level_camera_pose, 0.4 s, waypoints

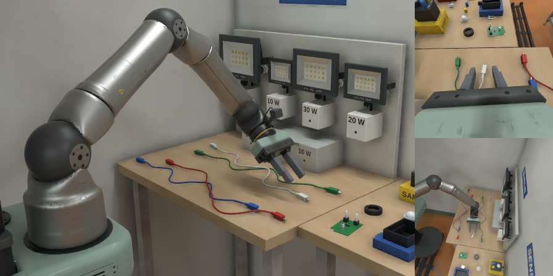R 202 514 1262, 52 66 -55, -73 0 -69, 38. Base. Camera 573, -1 30 95, 100 4 0
R550629565552566445427500431038 B500500500

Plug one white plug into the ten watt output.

R554639562553566446429500430038
